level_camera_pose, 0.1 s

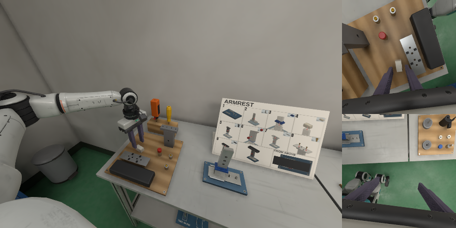R 461 227 -37, 0 100 0, 87 0 -49, 128. L -172 442 427, 0 100 0, -55 0 -83, 40. Base. Head 30 32. Camera 498, 0 53 85, 100 0 0
R615557241500600500587500451128 L457611357500600500445500417040 B500500500 E500500

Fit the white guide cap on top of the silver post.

L457613357 E499500
